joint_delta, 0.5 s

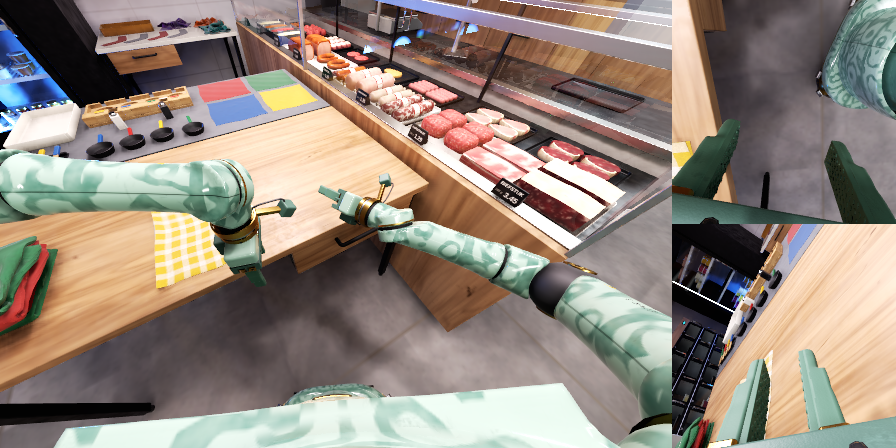R joints 49 32 -67 99 -3 -21 -70, 582 -14 941, 73 66 -18, 38 -61 -70, 24. L joints 99 39 -103 123 113 -94 31, 381 138 933, -2 -1 -100, -99 -16 2, 66. Torso joints 322. Base. Head -4 52. Camera 148 -5 1351, 62 -4 -78, -7 -100 0

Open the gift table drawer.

R340590640606803218699500 L500500500500500500500500 B500500500
